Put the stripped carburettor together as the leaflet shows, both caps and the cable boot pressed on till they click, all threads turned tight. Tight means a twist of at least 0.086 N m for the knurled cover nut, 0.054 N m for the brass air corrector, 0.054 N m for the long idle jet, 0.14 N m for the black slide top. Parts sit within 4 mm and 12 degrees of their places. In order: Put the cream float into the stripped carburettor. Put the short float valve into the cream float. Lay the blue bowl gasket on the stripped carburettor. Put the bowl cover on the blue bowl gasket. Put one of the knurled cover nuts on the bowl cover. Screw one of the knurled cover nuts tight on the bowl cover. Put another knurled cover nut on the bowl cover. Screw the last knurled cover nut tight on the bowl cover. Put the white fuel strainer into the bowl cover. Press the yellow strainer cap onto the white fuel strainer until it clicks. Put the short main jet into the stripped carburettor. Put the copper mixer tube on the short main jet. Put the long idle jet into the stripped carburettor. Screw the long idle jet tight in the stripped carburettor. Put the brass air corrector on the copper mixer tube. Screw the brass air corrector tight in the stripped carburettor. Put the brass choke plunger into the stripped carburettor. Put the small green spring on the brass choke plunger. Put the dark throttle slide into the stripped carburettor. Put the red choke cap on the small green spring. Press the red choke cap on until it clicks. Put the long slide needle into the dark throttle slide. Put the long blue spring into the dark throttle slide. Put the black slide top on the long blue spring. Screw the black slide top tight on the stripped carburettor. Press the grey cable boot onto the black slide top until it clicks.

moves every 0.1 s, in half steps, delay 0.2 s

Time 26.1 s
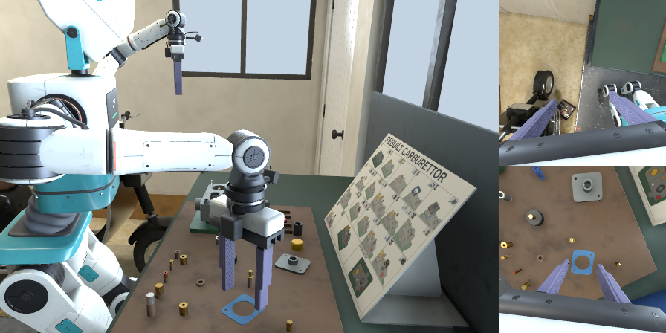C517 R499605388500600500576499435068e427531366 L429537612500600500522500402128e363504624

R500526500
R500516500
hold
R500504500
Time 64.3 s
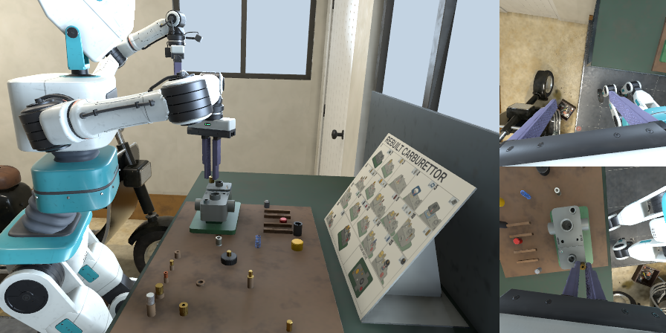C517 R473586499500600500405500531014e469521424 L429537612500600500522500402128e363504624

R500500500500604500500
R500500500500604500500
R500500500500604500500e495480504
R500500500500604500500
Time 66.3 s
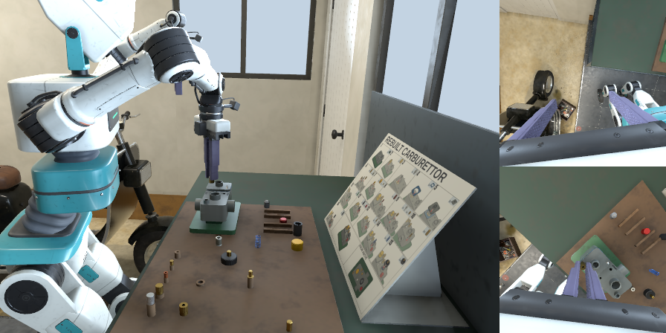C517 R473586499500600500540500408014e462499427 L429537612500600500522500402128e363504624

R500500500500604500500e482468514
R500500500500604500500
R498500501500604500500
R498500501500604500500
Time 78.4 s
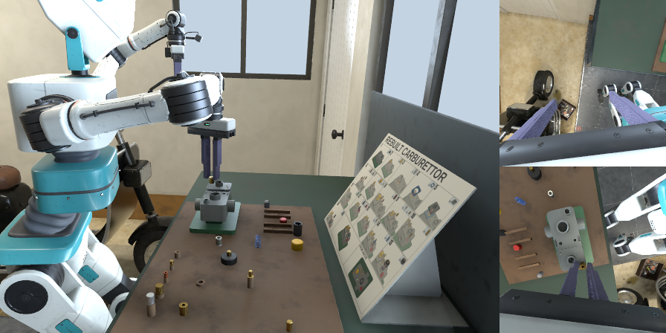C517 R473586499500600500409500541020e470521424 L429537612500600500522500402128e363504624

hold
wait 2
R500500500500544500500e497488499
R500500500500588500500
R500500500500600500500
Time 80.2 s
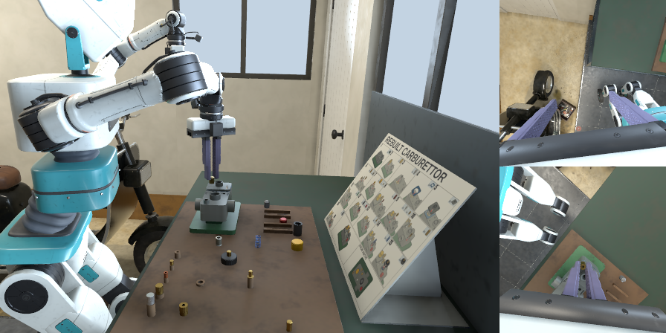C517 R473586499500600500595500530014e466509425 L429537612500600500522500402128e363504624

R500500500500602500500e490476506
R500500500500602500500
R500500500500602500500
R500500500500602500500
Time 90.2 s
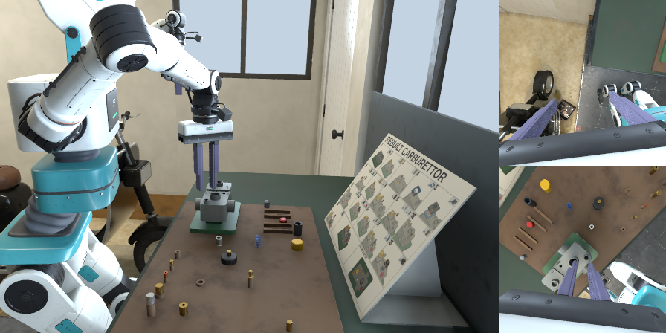C517 R473584465500600501417500444025e448501393 L429537612500600500522500402128e363504624

R500516412497464499500e457566422
R500516412498466501500
R500518412498466501500
R500518412498464501500e445568446
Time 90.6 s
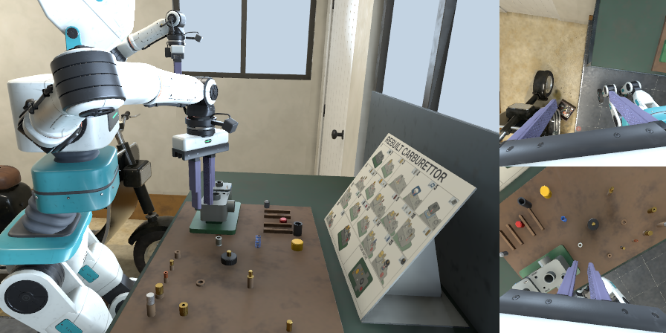C517 R473587445500600501436501423025e438516376 L429537612500600500522500402128e363504624

R500518412498464501500
R500520412497464499500
R500520412497464499500
R498520413498464501500
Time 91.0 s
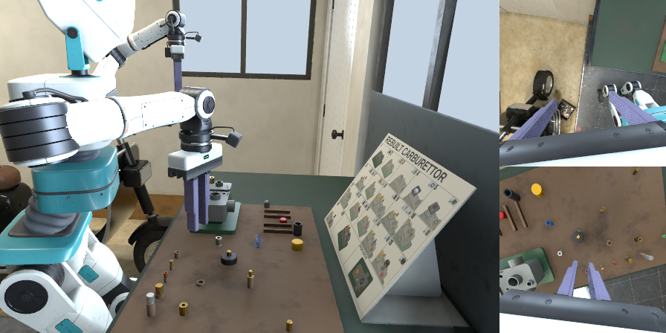C517 R472591425500600501459500409025e424530365 L429537612500600500522500402128e363504624

R501520414500464500500
R501522414500464500500
R501522414497464499500
R500524416497464499500
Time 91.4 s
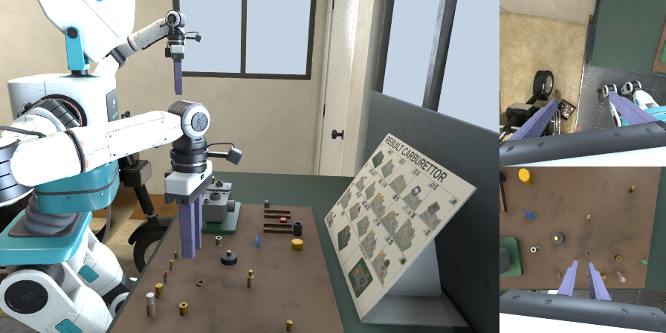C517 R472596406500600501486501401025e411541361 L429537612500600500522500402128e363504624

R500524423498466501500
R500522440498474501500
R501518459497482499500
R501508480497490499500
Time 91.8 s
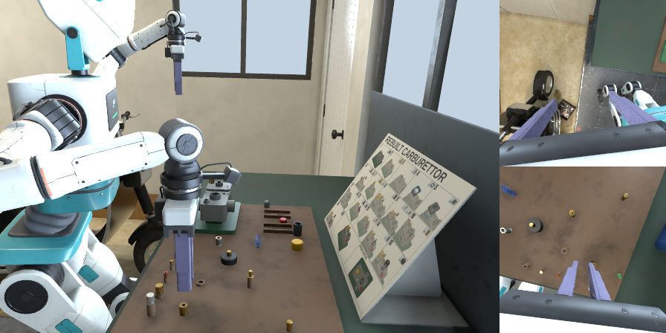C517 R472601388499600501512501401025e403547360 L429537612500600500522500402128e363504624

R500502494
R500500500500500500500
hold
R500502500
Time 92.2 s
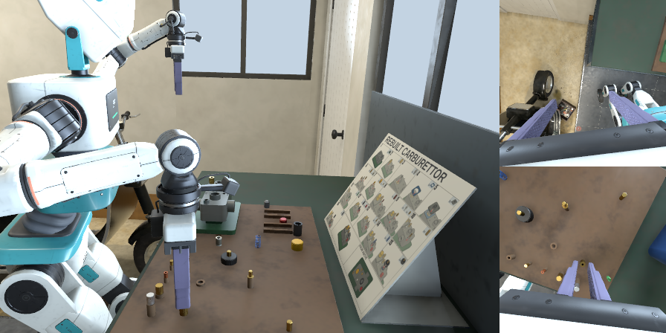C517 R472603384500600500518500402025e402547360 L429537612500600500522500402128e363504624

R503516501
R503528501
R501520502
hold
R500500500
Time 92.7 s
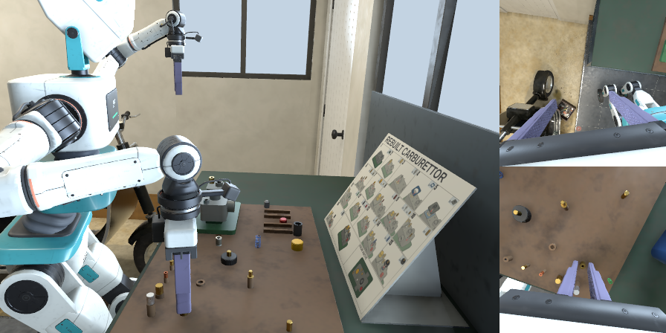C517 R472607384500600500518500402025e402547360 L429537612500600500522500402128e363504624

R500500500500500500495
hold
hold
hold
R500500500500500500495
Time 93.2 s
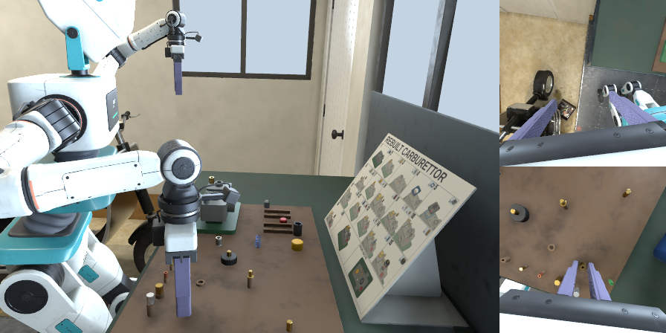C517 R472607385500600500518500402020e402547360 L429537612500600500522500402128e363504624

hold
R500500500500500500495
hold
R500500500500500500495
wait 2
R501478508500492500500
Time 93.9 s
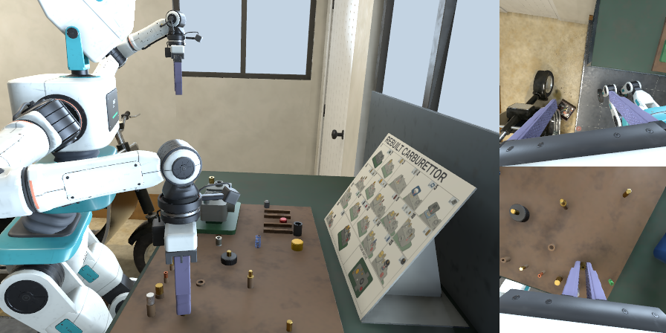C517 R472607385500600500518500402014e402547360 L429537612500600500522500402128e363504624

R502456523500482500500
R505450545500474500500
R509454567500468500500
R510460580500466500500
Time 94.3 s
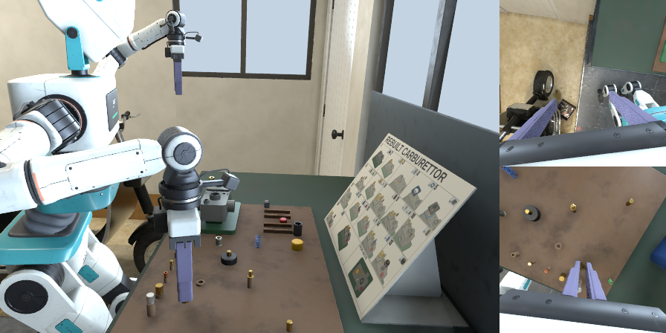C517 R473600390500600500530500405014e405545360 L429537612500600500522500402128e363504624

R509466584501464502500
R510470586501464502500
R511474588502464499500
R511478588502464499500e560452526
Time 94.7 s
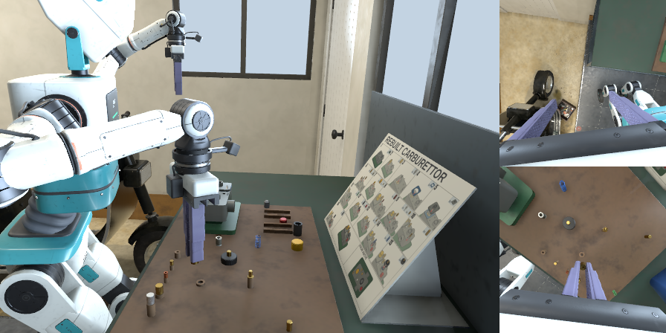C517 R475592408500600499555500416014e417536363 L429537612500600500522500402128e363504624

R511480588502466499500e559446531
R513480587502466499500
R511482588502464499500
R511484588502464499500
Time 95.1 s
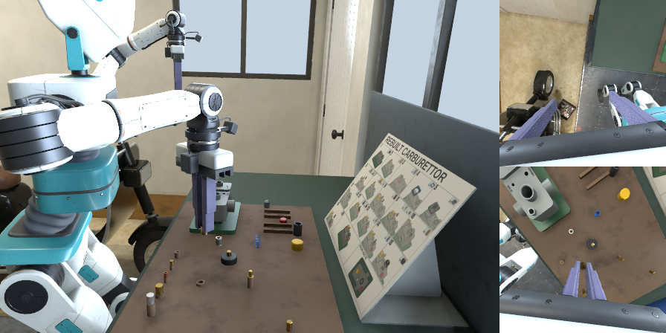C517 R478587428500600499576499435014e431525370 L429537612500600500522500402128e363504624

R511484588502464499500
R512486590501464502500
R512488590500466500500
R512490590502466499500e550468567
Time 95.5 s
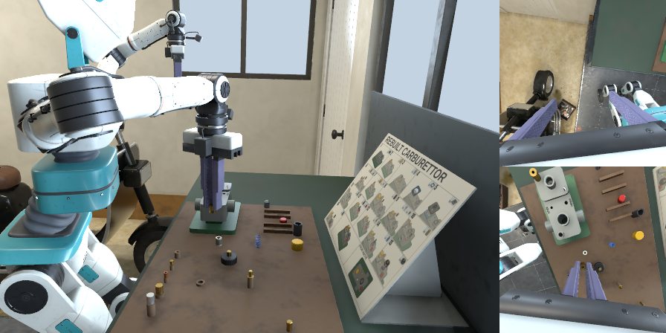C517 R480584448500600499591500458014e445516382 L429537612500600500522500402128e363504624

R510492591502464499500
R512492590502464499500
R512494590502466499500
R511498588502466499500
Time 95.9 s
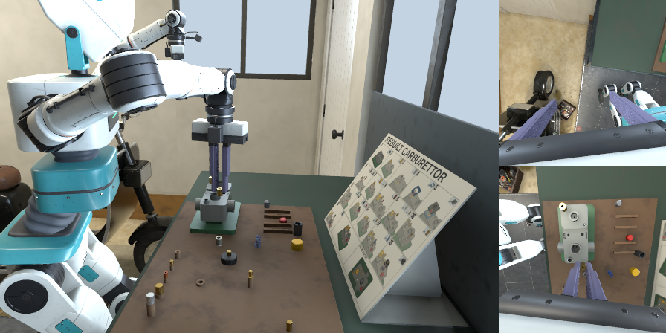C517 R482582469500600499599500485014e457510399 L429537612500600500522500402128e363504624

R509504583502468499500
R508508564502474499500e520498557
R505512541502482499500
R503508518
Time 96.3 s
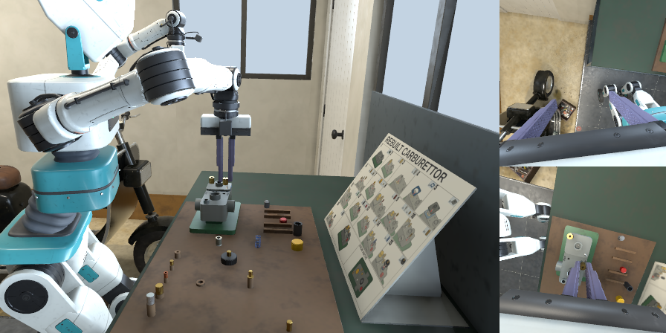C517 R484582486500600499600500509014e464509414 L429537612500600500522500402128e363504624

R501504504500498500500
R500500500
hold
hold
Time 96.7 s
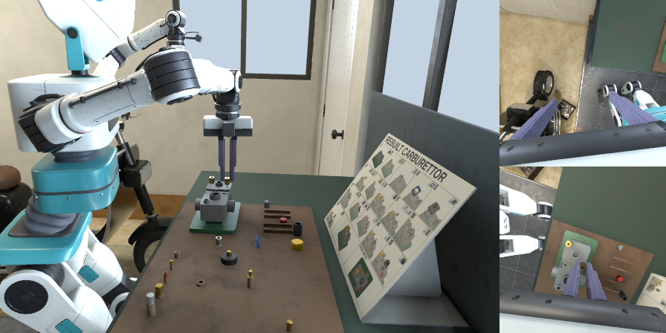C517 R485583489500600500599500513014e464510417 L429537612500600500522500402128e363504624

hold
R500512500500500500490
R500522500
R500516500
hold
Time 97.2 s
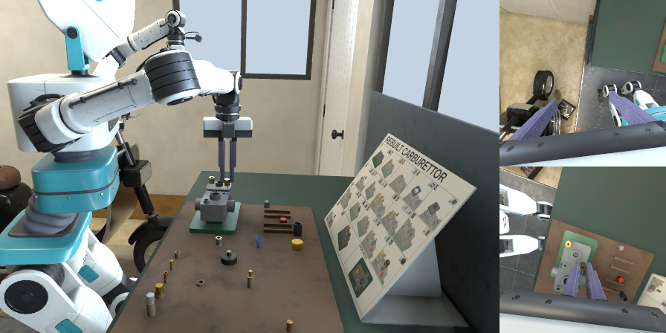C517 R485586489500600500599500513014e465511417 L429537612500600500522500402128e363504624

hold
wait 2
R500502500500544500500
R500502500500588500500
R500502500500602500500e493480503
